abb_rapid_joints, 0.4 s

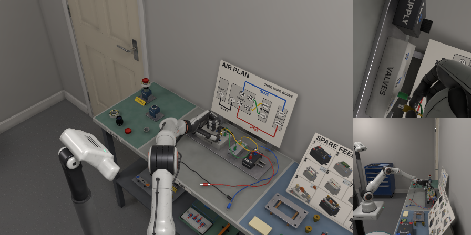R joints -40 41 82 -108 68 24, 770 267 83, 44 -82 -37, 88 48 0, 0, tips 24 51 154, 26 78 157, 10 64 89, -14 61 79, -31 59 72. Torso joints 430. Base. Camera -298 -419 1307, 55 51 -66, 67 -74 -1
MoveAbsJ [-40.0,41.4,81.8,-108.2,67.8,23.6], vmax, fine, tool0;
g_MoveTo 0.0;
Set_thumb [24.1,51.0,154.3];
Set_index [26.3,77.8,156.6];
Set_middle [9.5,63.8,88.9];
Set_ring [-14.2,61.0,79.4];
Set_little [-31.4,59.4,72.0];
Set_torso [430.0];
Set_base [0.0,0.0,0.0];

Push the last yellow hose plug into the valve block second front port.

MoveAbsJ [-40.0,42.2,82.1,-109.1,67.7,25.2], vmax, fine, tool0;
g_MoveTo 0.5;
Set_thumb [24.2,55.8,152.1];
Set_index [27.2,72.6,154.1];
Set_middle [9.5,63.8,88.8];
Set_ring [-14.3,61.4,79.3];
Set_little [-30.9,59.3,71.9];
Set_base [0.0,-0.2,0.0];
